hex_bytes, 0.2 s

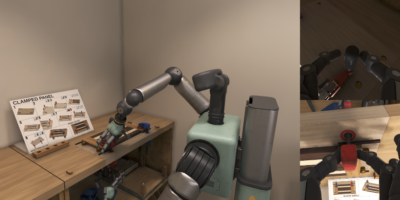R -201 500 1043, -35 90 25, -59 -1 -81, 18, tips 0 -20 144, 23 78 145, 0 16 146, -23 77 145. L -245 714 1082, -13 -51 85, -99 -1 -15, 30, tips 0 25 145, 23 -101 131, 0 -23 146, -23 -101 131. Base. Camera 1413, 0 24 97, 100 -1 0

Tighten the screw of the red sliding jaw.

800800800800800800F958008008008008008008008008008008008008038217F7AA080C666C21800800800800800800800800800800800800800800800
